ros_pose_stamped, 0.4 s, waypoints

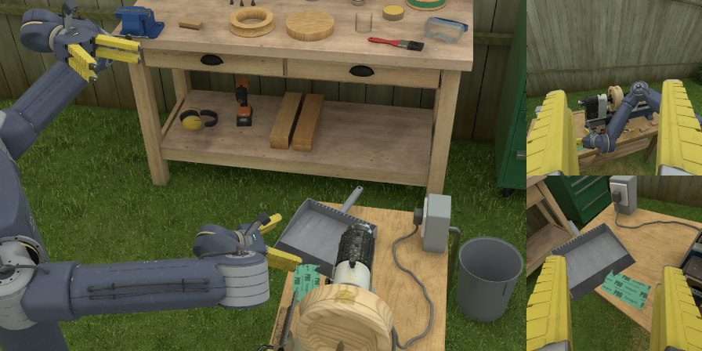R 691 -100 195, 88 8 -47, -5 -96 -26, 110. L 380 50 757, 53 -85 -7, -82 -53 20, 110. Camera 169 -1258 1515, 28 71 -65, 91 -41 -5
right_pose: {position: {x: 0.6907, y: -0.0999, z: 0.1953}, orientation: {x: -0.852, y: 0.090, z: -0.507, w: 0.099}}
right_gripper: {position: 0.1101}
left_pose: {position: {x: 0.3796, y: 0.0498, z: 0.7567}, orientation: {x: 0.672, y: -0.289, z: 0.560, w: 0.389}}
left_gripper: {position: 0.1101}

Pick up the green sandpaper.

right_pose: {position: {x: 0.7209, y: -0.0867, z: 0.1058}, orientation: {x: -0.854, y: 0.215, z: -0.461, w: -0.110}}
right_gripper: {position: 0.1102}
left_pose: {position: {x: 0.3797, y: 0.0499, z: 0.7568}, orientation: {x: 0.672, y: -0.289, z: 0.560, w: 0.390}}
left_gripper: {position: 0.1102}
